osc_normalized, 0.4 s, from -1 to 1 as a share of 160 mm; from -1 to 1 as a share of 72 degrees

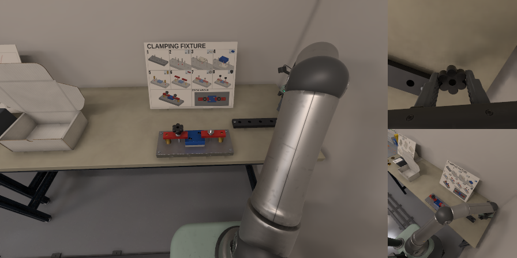R 571 -289 55, 0 0 -100, 47 -88 0, 39. Camera 11 147 547, 66 -2 -75, -4 -100 0

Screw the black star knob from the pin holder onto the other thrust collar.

[-0.216, 0.483, 0.150, -0.001, 0.003, 0.388, 0.46]
